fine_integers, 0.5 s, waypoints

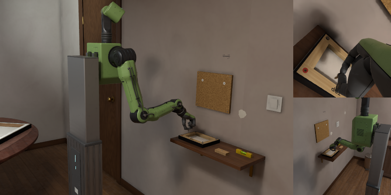R 525 -262 956, 5 -19 -98, 100 -2 6, 0, tips 17 37 106, 20 53 108, 7 44 68, -10 41 61. Base. Camera -789 -1494 1517, 60 78 -19, 79 -61 2
52521,-26167,95579,21221,20692,-1469,0,1732,3695,10638,1957,5290,10780,674,4352,6838,-999,4147,6089,0,0,0

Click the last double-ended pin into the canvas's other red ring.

52175,-20613,93538,19545,21958,-890,0,1927,3895,10440,1914,5021,10727,669,4350,6867,-998,4154,6091,-10,0,-1
